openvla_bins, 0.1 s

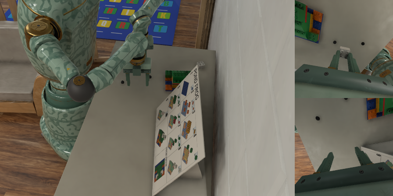R -40 -66 1367, 1 70 72, 100 1 -3, 68. L -32 -177 1487, -1 70 71, -100 7 -7, 25. Base. Camera 1790, 0 -70 -71

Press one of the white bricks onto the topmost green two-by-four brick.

113 135 124 128 128 128 157 145 129 120 128 131 131 1 128 128 128
